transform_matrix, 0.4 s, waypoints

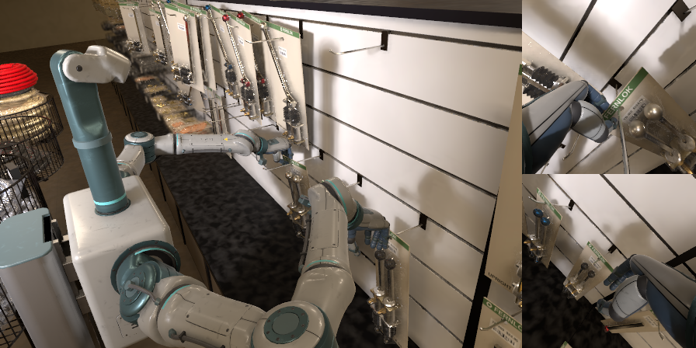R 535 -186 988, 10 2 -99, 98 15 10, 27, tips 15 26 122, 21 69 123, 4 68 123, -12 69 119, -28 71 108. L 700 413 923, 44 17 -88, -90 8 -43, 0, tips 16 -40 120, 22 -54 120, 4 -50 123, -12 -50 118, -28 -54 107. Camera 28 -730 1564, 39 80 -46, 88 -47 -8
right matrix: -0.153 0.983 0.101 0.535 0.988 0.152 0.018 -0.186 0.002 0.102 -0.995 0.988; gripper: 0.027; thumb: 0.015 0.026 0.122; index: 0.021 0.069 0.123; middle: 0.004 0.068 0.123; ring: -0.012 0.069 0.119; little: -0.028 0.071 0.108
left matrix: 0.005 -0.899 0.438 0.700 -0.983 0.076 0.167 0.413 -0.183 -0.432 -0.883 0.923; gripper: 0.000; thumb: 0.016 -0.040 0.120; index: 0.022 -0.054 0.120; middle: 0.004 -0.050 0.123; ring: -0.012 -0.050 0.118; little: -0.028 -0.054 0.107

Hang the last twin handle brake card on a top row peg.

right matrix: -0.154 0.983 0.102 0.535 0.988 0.153 0.018 -0.186 0.002 0.103 -0.995 0.988; index: 0.021 0.069 0.122; ring: -0.012 0.068 0.120; little: -0.028 0.071 0.107
left matrix: 0.009 -0.896 0.445 0.661 -0.983 0.073 0.166 0.416 -0.181 -0.439 -0.880 0.933; thumb: 0.021 -0.075 0.099; index: 0.020 -0.038 0.114; middle: 0.006 -0.035 0.115; ring: -0.012 -0.049 0.118; little: -0.028 -0.052 0.107
